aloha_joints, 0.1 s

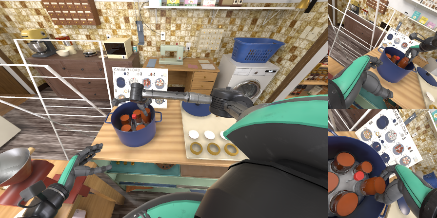R joints 60 42 -70 102 30 -92 69, 523 -196 160, -7 -18 -98, 94 -33 0, 50, tips 15 13 124, 24 79 125, 6 78 126, -10 42 56, -22 41 51. L joints -25 25 -8 134 46 -39 43, 356 57 174, 13 -87 -47, -99 -14 -1, 90, tips 15 6 124, 21 -99 126, 4 -100 125, -12 -100 122, -28 -100 105. Torso joints 394. Base. Head -32 42. Camera 77 -44 599, 62 -39 -68, -52 -85 1
[-0.440, 0.435, -0.142, 2.344, 0.804, -0.678, 0.747, 0.94, 0.015, 0.006, 0.124, 0.021, -0.099, 0.126, 0.004, -0.100, 0.125, -0.012, -0.100, 0.122, -0.028, -0.100, 0.105, 1.054, 0.728, -1.225, 1.776, 0.515, -1.606, 1.209, 0.52, 0.015, 0.013, 0.124, 0.024, 0.079, 0.125, 0.006, 0.078, 0.126, -0.010, 0.042, 0.056, -0.022, 0.041, 0.051, 0.394, 0.000, 0.000, 0.000, -0.550, 0.739]

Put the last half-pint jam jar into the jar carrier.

[-0.442, 0.435, -0.141, 2.345, 0.806, -0.676, 0.746, 0.94, 0.015, 0.006, 0.124, 0.021, -0.099, 0.126, 0.004, -0.100, 0.125, -0.012, -0.100, 0.122, -0.028, -0.099, 0.104, 1.007, 0.720, -1.244, 1.746, 0.464, -1.549, 1.235, 0.37, 0.016, 0.043, 0.118, 0.022, 0.062, 0.122, 0.006, 0.064, 0.122, -0.010, 0.042, 0.056, -0.021, 0.041, 0.051, 0.394, 0.000, 0.000, 0.000, -0.550, 0.738]
